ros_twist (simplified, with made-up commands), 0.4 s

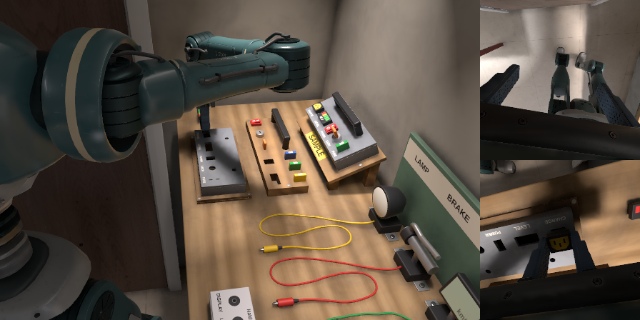R 472 -255 83, 0 0 -100, 95 30 0, 31. L 293 196 299, 0 0 -100, 0 -100 0, 110. Base. Camera -404 -463 650, 78 10 -61, 14 -99 2

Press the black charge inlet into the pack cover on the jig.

right_twist: {linear: {x: -0.004, y: -0.008, z: -0.026}, angular: {x: 0.00, y: 0.00, z: 0.00}}
right_gripper: {position: 0.000}
left_twist: {linear: {x: 0.000, y: 0.000, z: 0.000}, angular: {x: 0.00, y: 0.00, z: 0.00}}
left_gripper: {position: 0.110}
cmd_vel: {linear: {x: 0.000, y: 0.000}, angular: {z: 0.000}}
